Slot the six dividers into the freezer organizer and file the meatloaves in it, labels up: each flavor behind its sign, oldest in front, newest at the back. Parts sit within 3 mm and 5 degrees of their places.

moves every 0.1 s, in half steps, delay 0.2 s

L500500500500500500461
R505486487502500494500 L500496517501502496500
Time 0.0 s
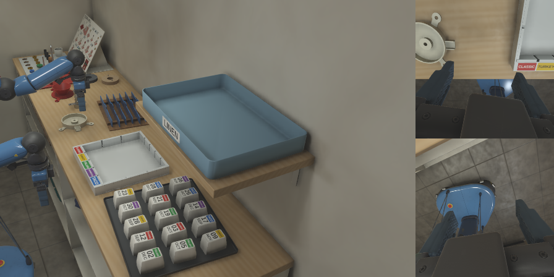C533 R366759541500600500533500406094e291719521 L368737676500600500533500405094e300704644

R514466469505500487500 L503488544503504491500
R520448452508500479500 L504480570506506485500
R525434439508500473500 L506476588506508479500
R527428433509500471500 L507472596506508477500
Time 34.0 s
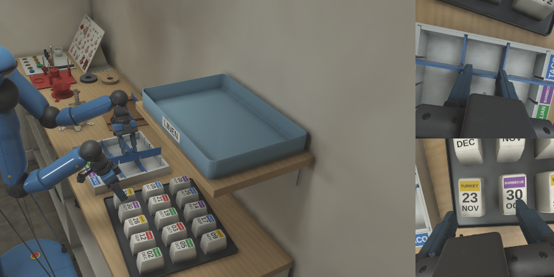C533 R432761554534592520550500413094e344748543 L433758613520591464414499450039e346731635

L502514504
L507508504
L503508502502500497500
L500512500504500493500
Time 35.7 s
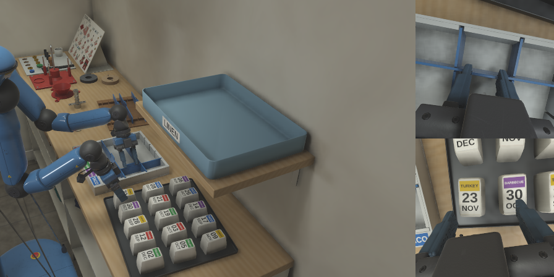C533 R433761554534592520550500413094e344748543 L433774613523591466414504450048e341734635

L498468499
L499444506500498500500
L490446539500488500500
L480464575500478500500
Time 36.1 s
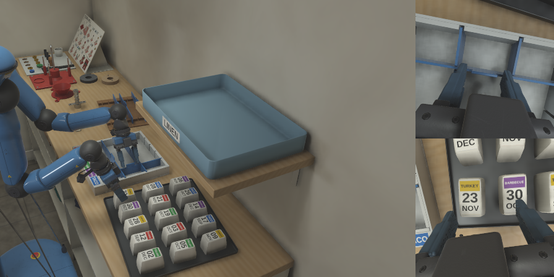C533 R433761554534592520550500413094e344748543 L433771613524591467414504450055e341734635

L474484597499470502500
L474496604497468501500
L473502605498468499500
L473502605500468500500
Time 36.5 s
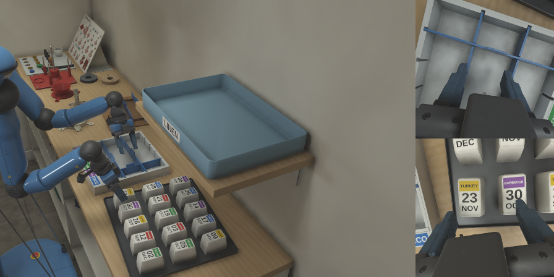C533 R433762554534592520550500413094e344748543 L430763627528591470422504437055e338736639

L474500604499468502500
L472502603499468502500
L473502605500468500500
L473502605500468500500
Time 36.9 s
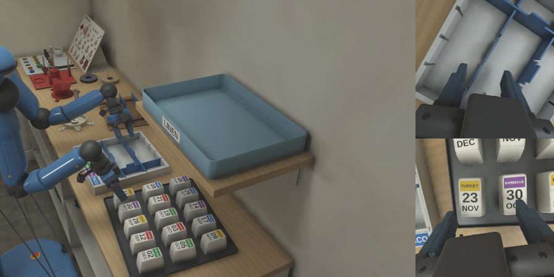C533 R432761554534592520550500413094e344748543 L424763651535591477440502420055e331739646

L471502604500466500500
L471500604500468500500
L474500604500468500500
L473500605500468500500
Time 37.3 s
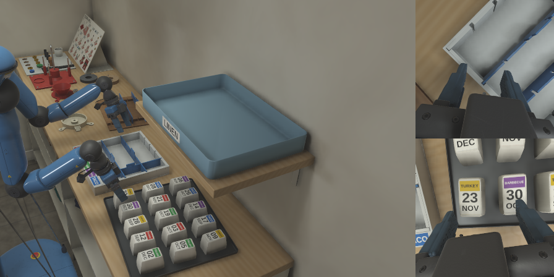C533 R433761554534592520550500413094e344748543 L418763674540591486462502407055e327740652

L471502604500468500500
L471502604500466500500
L471500604500466500500
L471500604501468498500
